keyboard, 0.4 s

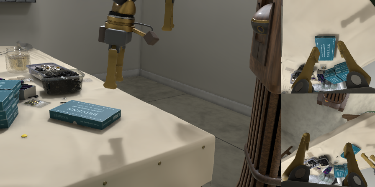R 93 73 972, 0 100 0, -17 0 -99, 100. L -59 183 692, -11 99 2, -16 0 -99, 55. Camera 310, 1 30 95, 100 -3 0

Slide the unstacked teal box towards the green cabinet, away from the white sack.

L> a52 f50 w33 j2
